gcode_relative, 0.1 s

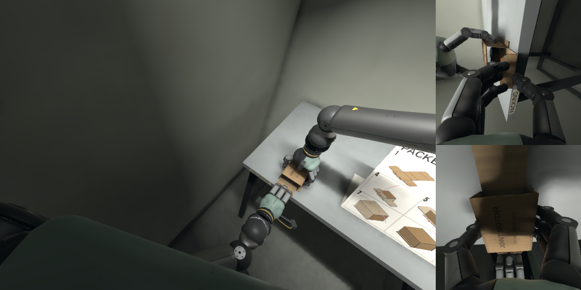R 577 -190 36, 0 0 -100, -42 -91 1, 80, tips 0 -52 145, 23 45 147, 0 45 147, -23 45 146. L 479 -138 22, 85 -39 -37, -33 15 -93, 14, tips 0 14 145, 23 -7 143, 0 -17 147, -23 -6 143. Base. Camera 127 20 687, 60 18 -78, 28 -96 0

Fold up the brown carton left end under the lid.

T1 G91 G1 X0.0 Y0.0 Z0.0 A0.0 B0.0 C0.0 S64.8
T2 G91 G1 X3.3 Y-1.6 Z2.8 A0.2 B0.4 C0.0 S16.2
T2 M100 (index) 0.0 -1.0 0.7
T2 M100 (ring) 0.0 -1.6 0.7
